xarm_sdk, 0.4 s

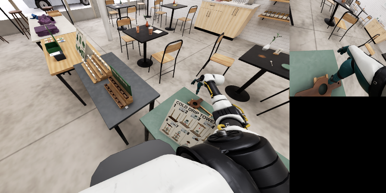R 459 -646 147, 3 7 -100, 94 -35 0, 96, tips 15 -12 123, 24 106 124, 6 106 125, -10 40 66, -21 39 59. Base. Camera 64 -32 781, 57 -21 -79, -34 -94 0
arm.set_servo_cartesian([459.3, -646.1, 146.5, 179.9, -4.0, 69.6])
arm.set_gripper_position(850)
arm.move_thumb(14.8, -12.1, 123.0)
arm.move_index(24.1, 105.7, 124.0)
arm.move_middle(6.4, 106.3, 125.1)
arm.move_ring(-9.5, 40.3, 65.9)
arm.move_little(-21.0, 38.7, 59.3)
base.move(0.0, 0.0, 0.0)

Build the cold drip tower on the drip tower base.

arm.set_servo_cartesian([387.5, -643.7, 96.1, 179.5, -0.8, 84.3])
arm.move_middle(6.5, 106.0, 125.0)
arm.move_ring(-9.6, 40.3, 66.1)
arm.move_little(-20.8, 38.7, 59.3)
base.move(0.2, 0.1, 0.0)
